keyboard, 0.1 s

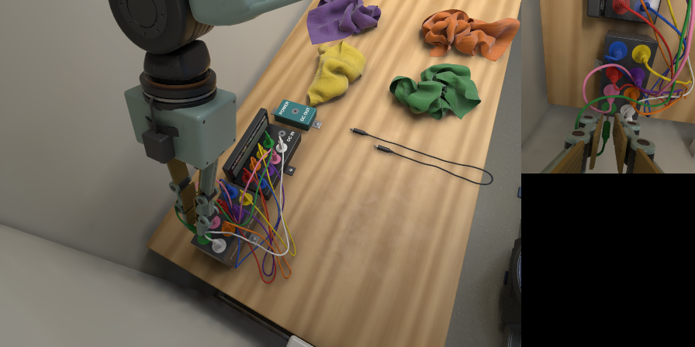R -183 464 175, -19 91 -36, 88 0 -47, 17. Base. Camera 615, -13 87 48, 99 14 0

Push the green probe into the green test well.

> r5 z8
